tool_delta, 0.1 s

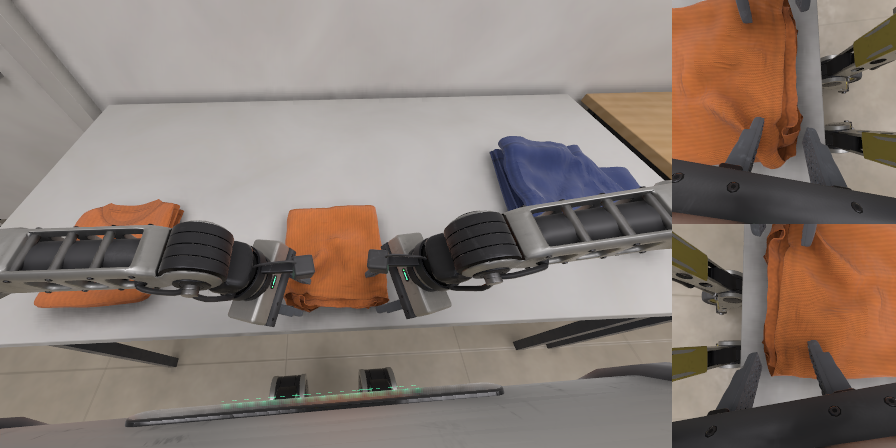R 75 426 156, -40 91 9, -27 -21 94, 52. L -65 426 147, 39 91 11, -22 20 -96, 44. Base. Head -4 55. Camera 1273, 0 82 57, 100 0 0

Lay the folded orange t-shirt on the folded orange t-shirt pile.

R500500501504499502500 L502500502496500499507 E500500
